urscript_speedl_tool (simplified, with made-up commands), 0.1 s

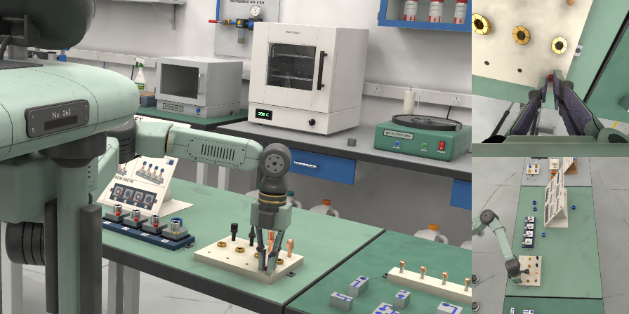R 108 545 1315, 0 100 0, 94 0 -33, 11. Base. Camera 584, 1 22 98, 100 -7 0

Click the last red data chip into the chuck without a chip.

speedl(in_tool([-0.001, 0.001, -0.107, 0.00, 0.00, 0.00]), a=5)
rq_move(255)
set_base([0.000, 0.000, 0.00])
